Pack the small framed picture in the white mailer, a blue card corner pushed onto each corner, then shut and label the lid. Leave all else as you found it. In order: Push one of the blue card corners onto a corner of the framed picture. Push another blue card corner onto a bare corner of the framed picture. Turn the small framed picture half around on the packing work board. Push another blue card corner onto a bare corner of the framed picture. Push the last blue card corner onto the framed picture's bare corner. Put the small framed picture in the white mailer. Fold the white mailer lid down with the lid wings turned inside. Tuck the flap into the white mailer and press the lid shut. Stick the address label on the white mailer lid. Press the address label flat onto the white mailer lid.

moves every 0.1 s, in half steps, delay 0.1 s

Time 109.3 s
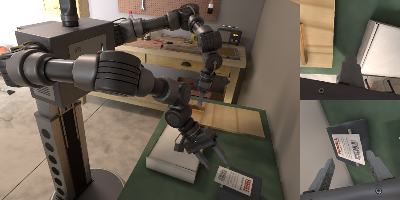C531 R560639380564567462442574534062e480555370 L561633465487599490461486409000e548545527

hold
hold
R503504498
R508508494
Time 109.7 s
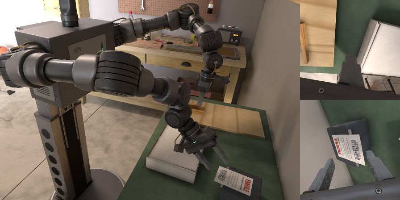C531 R560639379564567463442574534062e480555370 L561633465486599490461486409000e548545527

R513514493
R514516492
R514516492
R513514493
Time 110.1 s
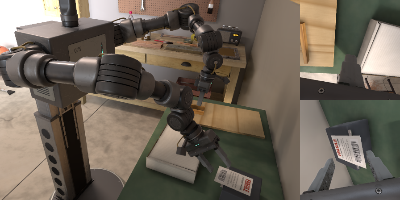C531 R563642378564567462442574534062e480558371 L561633465486599491461486409000e548545527

R511512495 L498500501
R508508494e498516494
R505506496
R502502499
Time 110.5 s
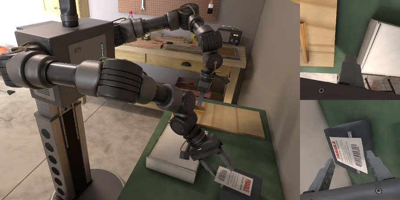C531 R565644377564567463442574534062e481561371 L561633465486599491461486409000e548545527

hold
R498498501500498500460
R500498500500500500460
R499500498500500500460
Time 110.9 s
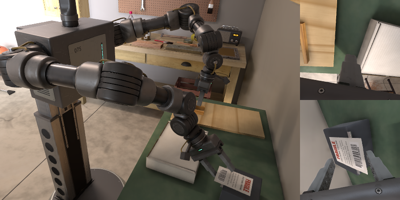C531 R565645377564567463442574534062e481561370 L561633465486599491461486409000e548545527

hold
R503498498499500498460
R510498493499500498466
R503504498500500500500
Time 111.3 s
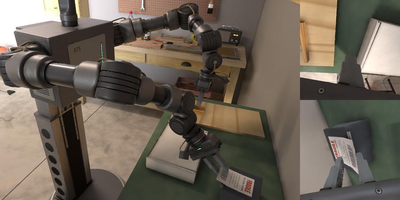C531 R565644377564567463442574534022e481561370 L560632465487599490461486409000e548545527

hold
hold
hold
hold
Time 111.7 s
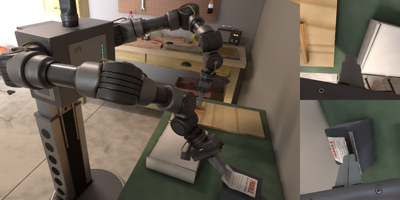C531 R566644376565566462443575533000e481561370 L561633465486599491461486409000e548545527

hold
hold
hold
R498500501
